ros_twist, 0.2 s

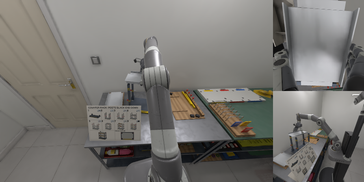R 711 -78 371, 4 15 -99, 93 -37 -2, 152, tips 0 -105 168, 30 103 169, 0 104 170, -30 104 169. Base. Camera 24 138 806, 75 -17 -64, -22 -97 0

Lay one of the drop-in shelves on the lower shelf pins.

twist: {linear: {x: -0.040, y: -0.086, z: -0.009}, angular: {x: 0.17, y: 0.04, z: 0.01}}
gripper: {position: 0.152}
thumb: {thumb_x: 0.000, thumb_y: 0.000, thumb_z: 0.000}
index: {index_x: 0.000, index_y: 0.000, index_z: 0.000}
middle: {middle_x: 0.000, middle_y: 0.000, middle_z: 0.000}
ring: {ring_x: 0.000, ring_y: 0.000, ring_z: 0.000}
cmd_vel: {linear: {x: 0.000, y: 0.000}, angular: {z: 0.00}}
